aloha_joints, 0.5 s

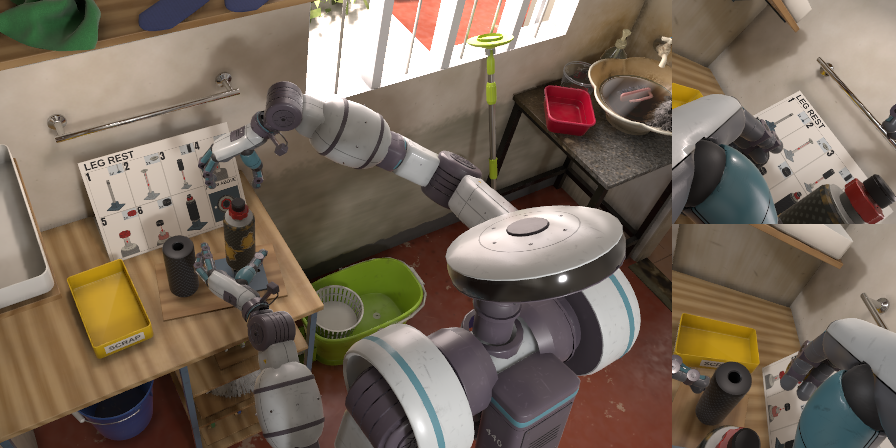R joints 82 14 -56 85 66 -78 0, 745 147 1178, 0 0 -100, 51 86 0, 84, tips 21 6 153, 30 110 154, 6 110 154. L joints 4 12 -6 125 -16 -38 110, 648 201 1039, 82 -54 -16, -55 -84 1, 119, tips 21 14 152, 30 -130 154, 6 -130 154. Torso joints 549. Base. Camera -284 594 2348, 52 -39 -76, -52 -85 8
[0.070, 0.217, -0.097, 2.188, -0.271, -0.658, 1.925, 1.00, 0.021, 0.014, 0.152, 0.030, -0.130, 0.154, 0.006, -0.130, 0.154, 1.430, 0.240, -0.978, 1.477, 1.154, -1.370, 0.007, 0.70, 0.021, 0.006, 0.153, 0.030, 0.110, 0.154, 0.006, 0.110, 0.154, 0.549, 0.000, 0.000, 0.000]

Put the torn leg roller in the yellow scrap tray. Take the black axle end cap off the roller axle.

[0.070, 0.219, -0.105, 2.177, -0.290, -0.651, 1.939, 1.00, 0.021, 0.013, 0.152, 0.030, -0.130, 0.154, 0.006, -0.130, 0.154, 1.431, 0.240, -0.977, 1.477, 1.154, -1.370, 0.006, 0.70, 0.022, 0.006, 0.153, 0.030, 0.110, 0.154, 0.006, 0.110, 0.154, 0.548, 0.000, 0.000, 0.000]
